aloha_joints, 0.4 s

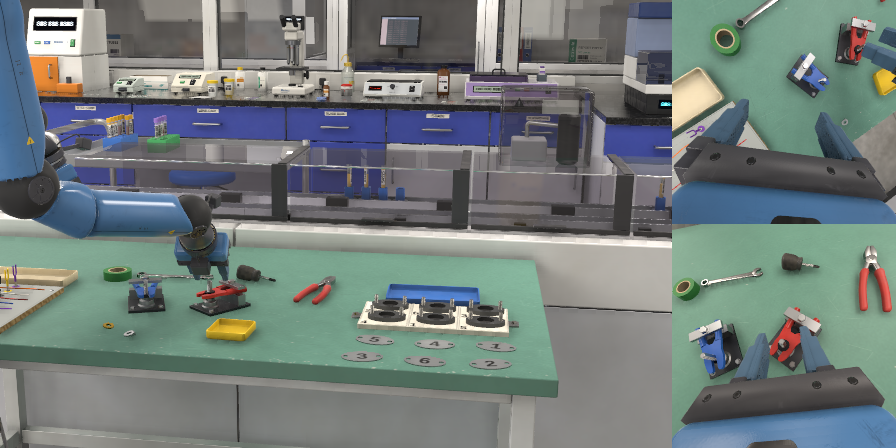R joints -2 2 78 41 -46 121, 559 -96 82, 57 49 -66, 66 -75 0, 44. L joints -15 -16 121 2 -82 -171, 404 121 169, 37 -14 -92, -12 -99 10, 94. Torso joints 761. Camera -504 -1473 572, 70 68 -22, 70 -71 1
[-0.259, -0.281, 2.120, 0.039, -1.439, -2.986, 1.00, -0.031, 0.027, 1.362, 0.713, -0.806, 2.104, 0.47, 0.761]

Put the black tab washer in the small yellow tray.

[-0.258, -0.282, 2.120, 0.039, -1.439, -2.986, 1.00, -0.052, 0.046, 1.251, 0.845, -0.693, 1.986, 0.47, 0.761]
